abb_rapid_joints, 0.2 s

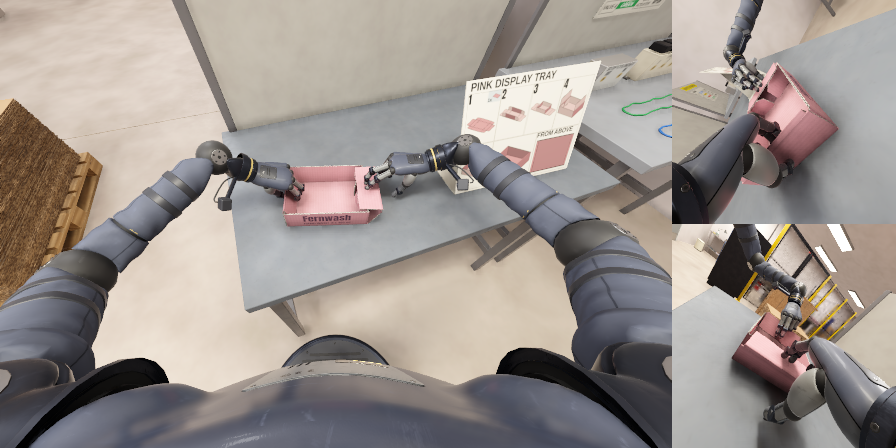R joints 54 41 -60 70 129 -67 -86, 558 -144 54, 1 48 -88, -1 88 48, 80, tips 15 -1 125, 24 94 126, 5 95 125, -10 41 66, -21 39 59. L joints 45 40 -50 90 89 -60 -67, 557 123 32, 27 -15 -95, 4 99 -14, 15, tips 15 -34 122, 23 -66 125, 6 -64 124, -10 -44 57, -21 -42 52. Torso joints 655. Base. Camera 114 -3 554, 55 -1 -84, -2 -100 0
T_ROB_R: MoveAbsJ [53.7,41.4,-59.8,69.9,129.3,-67.2,-85.9], vmax, fine, tool0;
T_ROB_R: g_MoveTo 80.4;
T_ROB_R: Set_thumb [14.9,-0.7,124.6];
T_ROB_R: Set_index [23.6,94.1,126.0];
T_ROB_R: Set_middle [5.4,95.2,125.2];
T_ROB_R: Set_ring [-9.7,40.6,65.8];
T_ROB_R: Set_little [-21.5,38.8,59.3];
T_ROB_L: MoveAbsJ [45.3,39.7,-49.8,89.9,89.1,-60.4,-67.1], vmax, fine, tool0;
T_ROB_L: g_MoveTo 15.5;
T_ROB_L: Set_thumb [14.6,-34.4,122.4];
T_ROB_L: Set_index [23.2,-65.7,125.0];
T_ROB_L: Set_middle [5.7,-64.0,124.1];
T_ROB_L: Set_ring [-10.1,-44.3,57.0];
T_ROB_L: Set_little [-21.5,-41.9,51.6];
Set_torso [655.3];
Set_base [0.0,0.0,0.0];

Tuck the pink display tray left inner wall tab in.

T_ROB_R: MoveAbsJ [54.2,40.4,-61.3,68.5,127.5,-67.4,-85.3], vmax, fine, tool0;
T_ROB_R: g_MoveTo 66.0;
T_ROB_R: Set_thumb [15.0,-0.3,124.3];
T_ROB_R: Set_index [23.8,93.2,125.6];
T_ROB_R: Set_middle [5.7,77.6,125.2];
T_ROB_R: Set_ring [-9.7,40.7,65.3];
T_ROB_R: Set_little [-21.3,38.8,59.4];
T_ROB_L: MoveAbsJ [44.6,39.0,-50.0,87.6,89.7,-60.3,-68.7], vmax, fine, tool0;
T_ROB_L: g_MoveTo 0.5;
T_ROB_L: Set_thumb [18.1,-54.9,114.7];
T_ROB_L: Set_index [21.8,-54.9,122.1];
T_ROB_L: Set_middle [5.2,-53.6,119.6];
T_ROB_L: Set_ring [-9.9,-43.2,56.3];
T_ROB_L: Set_little [-20.9,-41.9,51.2];
Set_torso [653.7];
